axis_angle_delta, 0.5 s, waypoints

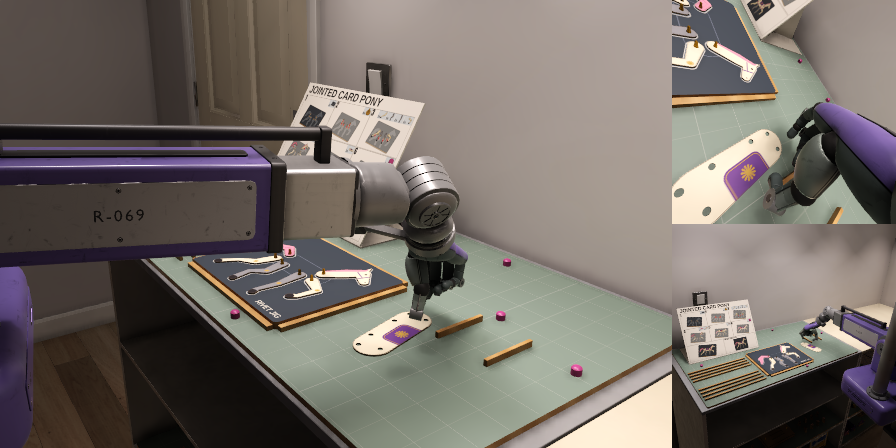R 652 55 41, -2 -2 -100, 69 73 -3, 31, tips 15 13 109, 15 82 110, 6 36 87, -9 31 78, -18 32 70. Base. Camera 206 -639 452, 39 86 -33, 91 -41 0

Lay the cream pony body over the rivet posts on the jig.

position: 0.1 0.6 0.0; rotation: -0.01 -0.01 -1.00 34.4; gripper: 3.1; thumb: 0.0 0.0 0.0; index: 0.0 0.0 0.0; middle: 0.0 0.0 0.0; ring: 0.0 0.0 0.0; little: 0.1 0.0 0.0
base: 0.0 -0.1 0.0
